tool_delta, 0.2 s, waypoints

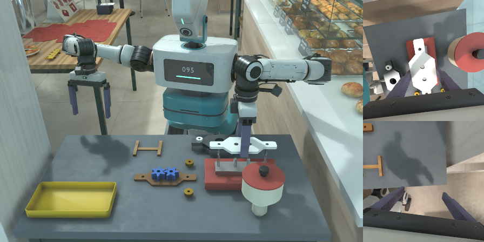R -373 694 1213, -3 99 -13, -97 0 23, 128. L 176 652 916, 0 100 0, -4 0 -100, 79. Base. Camera 788, -1 52 85, 100 3 0

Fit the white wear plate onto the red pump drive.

R500500500 L500500509500500500488 B500500500
